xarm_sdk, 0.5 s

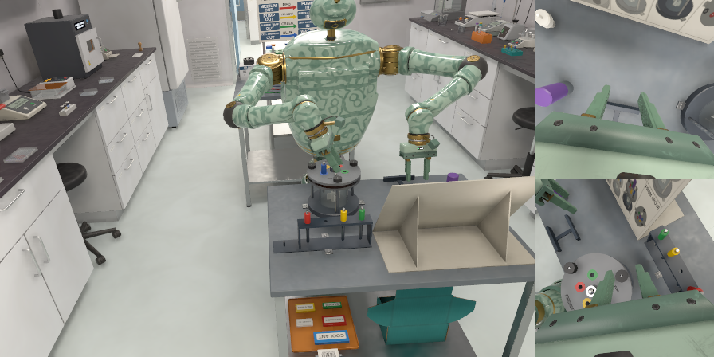R 548 -58 213, 13 47 -87, 96 -28 -1, 38. L 485 230 109, 20 1 -98, 0 -100 -1, 50. Base. Camera 1685 -284 821, -87 0 -49, 4 100 -7
right.set_servo_cartesian([548.4, -58.5, 212.5, -179.2, -29.2, 73.2])
right.set_gripper_position(296)
left.set_servo_cartesian([485.0, 230.2, 108.8, -179.5, -11.7, 0.0])
left.set_gripper_position(385)
base.move(0.0, 0.0, 0.0)

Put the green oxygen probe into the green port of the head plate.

right.set_servo_cartesian([652.7, -17.0, 188.6, -179.9, -33.8, 63.3])
left.set_servo_cartesian([484.8, 230.2, 109.0, -179.6, -11.7, 0.0])
base.move(0.0, -0.1, 0.0)
